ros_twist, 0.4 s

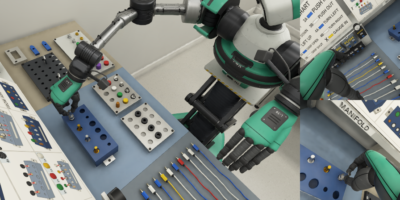R 703 -258 102, 2 -1 -100, 100 1 2, 0, tips 16 36 124, 16 57 125, 6 44 66, -10 41 58, -22 41 53. L 475 182 296, 0 0 -100, -100 0 0, 96, tips 15 12 123, 21 -106 124, 4 -106 125, -13 -107 122, -28 -104 102. Base. Camera 814 157 727, -47 -37 -80, -74 66 13

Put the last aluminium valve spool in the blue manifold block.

right_twist: {linear: {x: 0.001, y: -0.002, z: -0.022}, angular: {x: 0.00, y: 0.00, z: 0.00}}
right_gripper: {position: 0.000}
right_thumb: {thumb_x: 0.000, thumb_y: 0.000, thumb_z: 0.000}
right_index: {index_x: 0.000, index_y: 0.000, index_z: 0.000}
right_middle: {middle_x: 0.000, middle_y: 0.000, middle_z: 0.000}
right_ring: {ring_x: 0.000, ring_y: 0.000, ring_z: 0.000}
right_little: {little_x: 0.000, little_y: 0.000, little_z: 0.000}
left_twist: {linear: {x: 0.000, y: 0.000, z: 0.000}, angular: {x: 0.00, y: 0.00, z: 0.00}}
left_gripper: {position: 0.096}
left_thumb: {thumb_x: 0.000, thumb_y: 0.000, thumb_z: 0.000}
left_index: {index_x: 0.000, index_y: 0.000, index_z: 0.000}
left_middle: {middle_x: 0.000, middle_y: 0.000, middle_z: 0.000}
left_ring: {ring_x: 0.000, ring_y: 0.000, ring_z: 0.000}
left_little: {little_x: 0.000, little_y: 0.000, little_z: 0.000}
cmd_vel: {linear: {x: 0.000, y: 0.000}, angular: {z: 0.000}}
